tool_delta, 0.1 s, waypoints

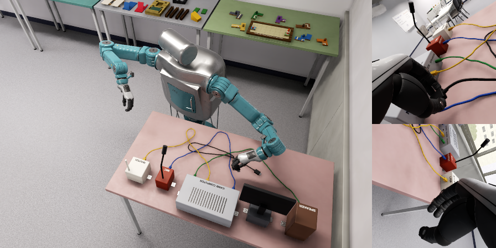R -360 1153 1077, -28 94 -20, 57 0 -82, 30, tips 15 24 124, 21 69 126, 5 69 125. L 251 1189 697, -26 97 0, 94 25 23, 15, tips 15 -33 123, 21 -63 125, 4 -64 125. Base. Camera 1286, -1 77 63, 100 1 0

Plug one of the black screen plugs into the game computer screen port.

R500500500500500499501t501501499i500501500m500500500 L495474505495496518485t501487496i500508497m500505498 B500500500
